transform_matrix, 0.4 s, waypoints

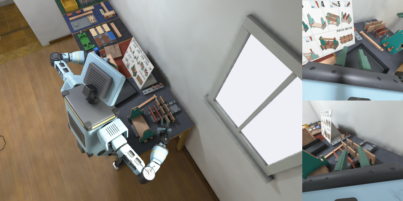R 452 -310 197, 68 69 -25, 72 -70 1, 30. L 421 366 239, 56 -68 -47, -77 -64 0, 30. Base. Camera -69 -782 1791, 30 38 -87, 78 -63 0
right matrix: 0.169 0.715 0.678 0.452 0.181 -0.699 0.692 -0.310 0.969 0.006 -0.248 0.197; gripper: 0.030
left matrix: 0.303 -0.769 0.563 0.421 -0.361 -0.640 -0.678 0.366 0.882 0.002 -0.471 0.239; gripper: 0.030
base: 0.000 0.000 0.000

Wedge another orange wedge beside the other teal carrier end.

right matrix: 0.199 0.786 0.586 0.523 0.259 -0.619 0.742 -0.172 0.945 0.004 -0.327 0.160
left matrix: 0.303 -0.769 0.563 0.421 -0.361 -0.640 -0.679 0.367 0.882 0.003 -0.472 0.238
